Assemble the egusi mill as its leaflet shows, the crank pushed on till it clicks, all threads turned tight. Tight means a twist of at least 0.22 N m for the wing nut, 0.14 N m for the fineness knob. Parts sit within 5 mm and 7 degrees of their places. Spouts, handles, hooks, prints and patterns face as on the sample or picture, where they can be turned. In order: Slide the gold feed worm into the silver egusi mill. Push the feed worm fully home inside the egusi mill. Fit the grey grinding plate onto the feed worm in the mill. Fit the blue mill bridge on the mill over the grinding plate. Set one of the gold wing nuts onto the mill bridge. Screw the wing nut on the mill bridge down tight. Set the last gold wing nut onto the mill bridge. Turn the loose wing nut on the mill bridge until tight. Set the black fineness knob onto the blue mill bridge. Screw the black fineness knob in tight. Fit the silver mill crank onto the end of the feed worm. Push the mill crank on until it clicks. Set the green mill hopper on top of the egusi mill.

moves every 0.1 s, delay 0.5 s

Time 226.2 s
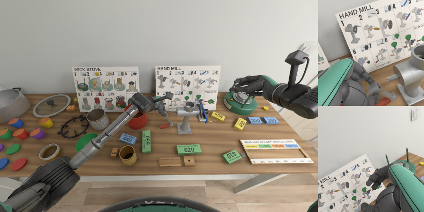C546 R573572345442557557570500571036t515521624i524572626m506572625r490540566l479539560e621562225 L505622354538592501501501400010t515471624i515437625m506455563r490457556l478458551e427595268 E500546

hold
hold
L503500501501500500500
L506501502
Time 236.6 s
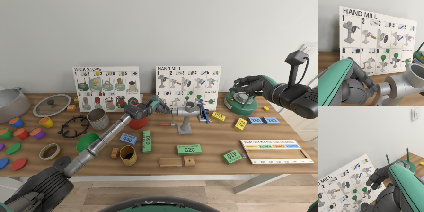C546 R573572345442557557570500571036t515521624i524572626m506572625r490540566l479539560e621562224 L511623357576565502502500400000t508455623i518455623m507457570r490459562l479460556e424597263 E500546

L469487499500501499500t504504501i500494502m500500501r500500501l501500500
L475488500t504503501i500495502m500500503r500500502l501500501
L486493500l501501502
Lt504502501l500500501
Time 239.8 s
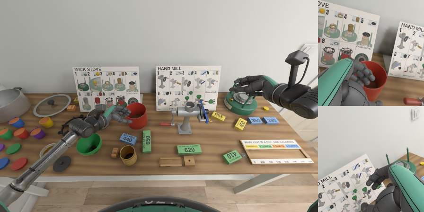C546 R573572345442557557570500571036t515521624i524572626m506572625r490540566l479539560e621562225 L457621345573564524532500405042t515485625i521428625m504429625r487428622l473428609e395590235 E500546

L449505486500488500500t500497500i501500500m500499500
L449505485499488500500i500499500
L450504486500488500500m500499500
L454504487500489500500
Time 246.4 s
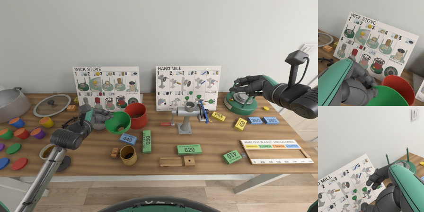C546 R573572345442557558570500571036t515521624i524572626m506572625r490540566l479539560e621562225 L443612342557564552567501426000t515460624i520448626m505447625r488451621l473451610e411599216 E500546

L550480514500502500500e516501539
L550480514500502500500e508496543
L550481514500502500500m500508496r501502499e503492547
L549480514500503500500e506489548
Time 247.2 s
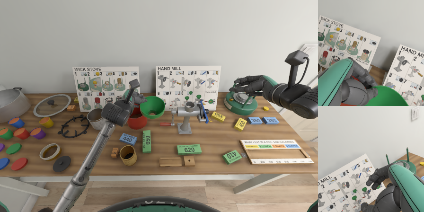C546 R573572345442557557570500571036t515521624i524572626m506572625r490540566l479539560e621562225 L483596353559564550563503422000t515460624i520447626m505446626r487451621l473451610e430606242 E500546

L549480514e516468547
L547483513500502500500e524472536
L544490511500502500500e531480523
L533499508
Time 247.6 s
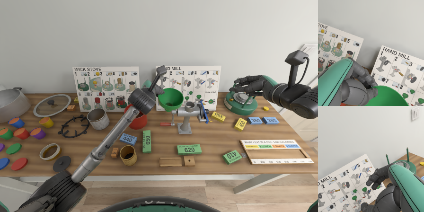C546 R573572345442557558570500571036t515521624i524572626m506572625r490540566l479539560e621562225 L503589358559564548561504421000t515460624i520447626m504447625r488452621l473451610e433600262 E500546

L517508504r499500500
L504511501
L499507499
hold
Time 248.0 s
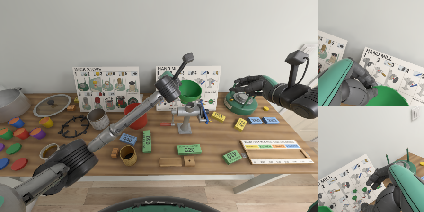C546 R573572345442557557570500571036t515521624i524572626m506572625r490540566l479539560e621562224 L522582364560564547559505419000t515460624i520447626m504447625r488452621l473451610e439588280 E500546

Lt504479491r501502499
hold
hold
hold
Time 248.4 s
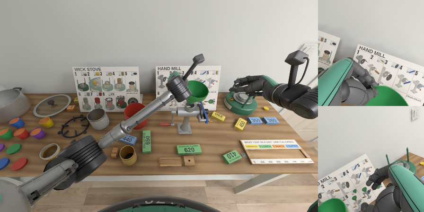C546 R573572345442557557570500571036t515521624i524572626m506572625r490540566l479539560e621562225 L529585366561564547558505419000t515460624i520447626m504447625r487452621l473451610e446586282 E500546

L499502497499500501500
L499505494498500502500
L500504495499500502500
Lr500501500
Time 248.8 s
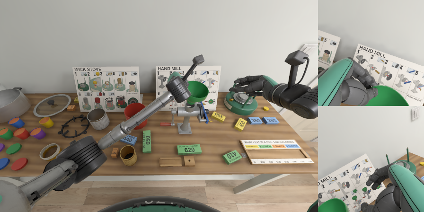C546 R573572345442557557570500571036t515521624i524572626m506572625r490540566l479539560e621562225 L529585366561564547558505419000t516460624i520447626m504447625r488452621l473451610e446587281 E500546

hold
hold
hold
L500501500
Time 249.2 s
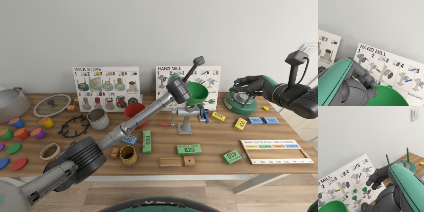C546 R573572345442557557570500571036t515521624i524572626m506572625r490540566l479539560e621562225 L529586364560566546558505419000t516460624i520447626m504447625r488452621l473451610e446587281 E500546

L500503499
L501505499
L501505500
L500506500499500500500
L500506500
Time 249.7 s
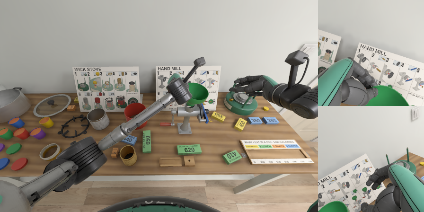C546 R573572345442557557570500571036t515521624i524572626m506572625r490540566l479539560e621562225 L529586364559566546558505419000t516460624i520447626m504447625r488452621l473451610e446587281 E500546

L499506500498500499500
L499504501497500498500
L498504502497500497500
L498505502497500497500
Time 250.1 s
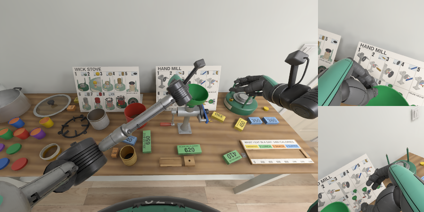C546 R573572345442557557570500571036t515521624i524572626m506572625r490540566l479539560e621562225 L529588364559566546558505419000t516460624i520447626m504447625r488452621l473451610e446587281 E500546

L497505502497500497500
L497504502496500497500
L497504502497500497500
L498505502497500497500
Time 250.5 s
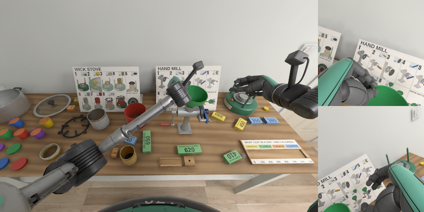C546 R573572345442557557570500571036t515521624i524572626m506572625r490540566l479539560e621562225 L529590364560566545558503418000t516460624i520447626m504447625r488452621l473451610e446588280 E500546

L498506502498500497500
L498505501498500498500
L499504500
hold
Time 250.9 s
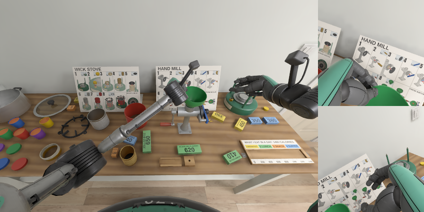C546 R573572345442557557570500571036t515521624i524572626m506572625r490540566l479539560e621562225 L528592365563566542558497418000t516460624i520447626m504447625r488452621l473451610e445589279 E500546

L500501500
L500499500
hold
Lt502480491
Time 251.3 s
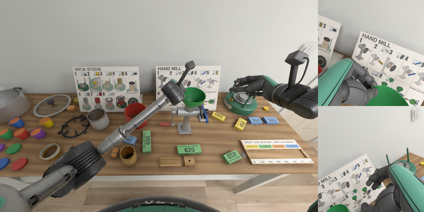C546 R573572345442557557570500571036t515521624i524572626m506572625r490540566l479539560e621562225 L527595366565565540558492419000t516460624i520447626m504447625r488452621l473451610e445589279 E500546

hold
hold
hold
L501500500t502486495i500508497m500505498
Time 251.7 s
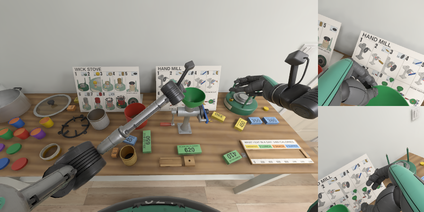C546 R573572345442557557570500571036t515521624i524572626m506572625r490540566l479539560e621562225 L527595366565565539557492419000t516460624i521447626m504447625r488452621l473451610e445589279 E500546

Lt500497499i500502499m500501499r500501500
Lt500501500i500499500m500499500r500499500l500499500
L500500499t500501500i499498500m500499500r500498500l500498500
Lt500501500i500498500m500498500r500497500l500497500
Lt500502500i500498500m500497500r500497500l500497500
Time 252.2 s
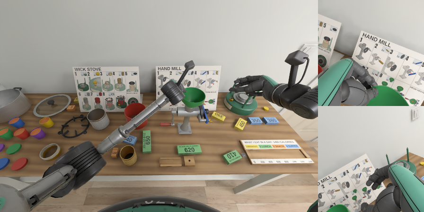C546 R573572345442557557570500571036t515521624i524572626m506572625r490540566l479539560e621562225 L527595366565565539558492419000t516460624i521447626m504447625r488452621l473451610e445589279 E500546

Lt500506500i500492500m500493500r500491500l499492500
Lt500512500i500488500m500488500r500482501l499484500
Lt500509500m500491500r500485500l500486500
Lt500506500
Ll501495500
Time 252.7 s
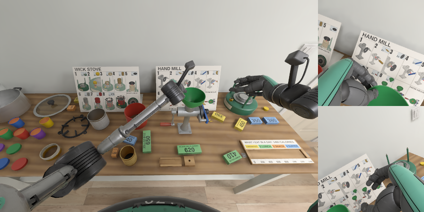C546 R573572345442557557570500571036t515521624i524572626m506572625r490540566l479539560e621562225 L528595366565565539558492419003t515462625i521445626m504444626r487450621l473449610e445589279 E500546

hold
hold
hold
hold
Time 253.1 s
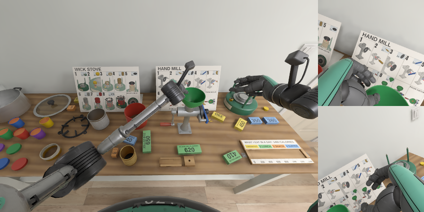C546 R573572345442557557570500571036t515521624i524572626m506572625r490540566l479539560e621562225 L528595366565565539558492419023t515472625i521434626m504434625r487435622l472435610e445589279 E500546

hold
L500492500
L498482499
L493469496e494492508
L485463491e483488513
L475459485e470484515
L468461480e464485512
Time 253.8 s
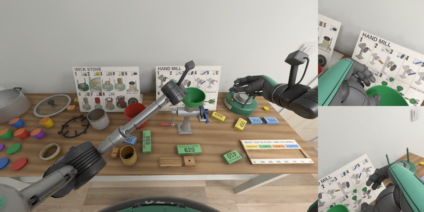C546 R573572345442557557570500571036t515521624i524572626m506572625r490540566l479539560e621562225 L528595366565565539558492419026t515474625i521433626m504433626r487432621l473430610e445589279 E500546

L466463479e468489506
L469468481e476493502
L476475485
L484482490
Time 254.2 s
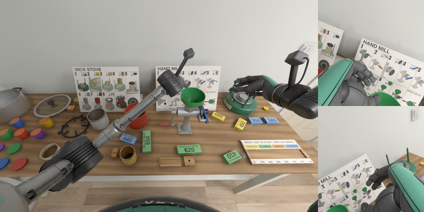C546 R573572345442557557570500571036t515521624i524572626m506572625r490540566l479539560e621562225 L525585364565565540558492419026t515474625i521433626m504433626r487432621l473430610e442587282 E500546

L492491495
hold
hold
hold
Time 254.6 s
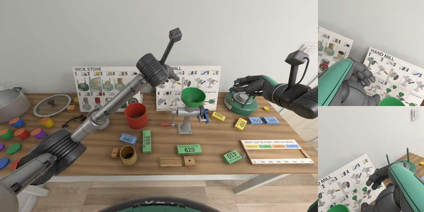C546 R573572345442557557570500571036t515521624i524572626m506572625r490540566l479539560e621562225 L511569356565565540558492419026t515474625i521433626m504433626r487432621l473430610e431582285 E500546

hold
hold
hold
hold
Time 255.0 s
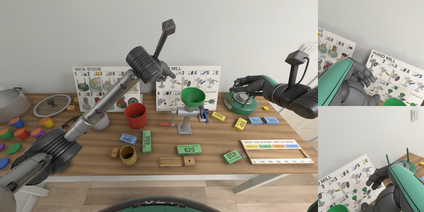C546 R573572345442557557570500571036t515521624i524572626m506572625r490540566l479539560e621562225 L508565354565565539558492419026t515474625i521433626m504433626r487432621l473430610e428581285 E500546

hold
hold
hold
hold
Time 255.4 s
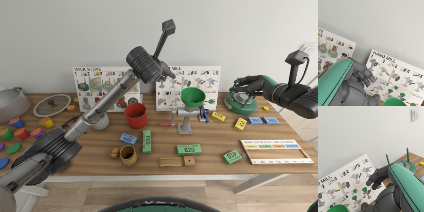C546 R573572345442557557570500571036t515521624i524572626m506572625r490540566l479539560e621562225 L508565354565565539558492419026t515474625i521433626m504433626r487432621l473430610e428581285 E500546

hold
hold
hold
hold
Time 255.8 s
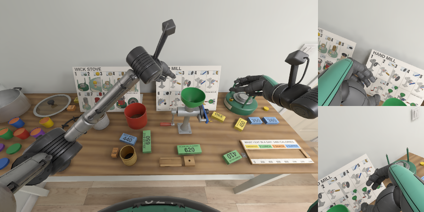C546 R573572345442557557570500571036t515521624i524572626m506572625r490540566l479539560e621562225 L508565354565565539558492419026t515474625i521433626m504433626r487432621l473430610e428581285 E500546

done
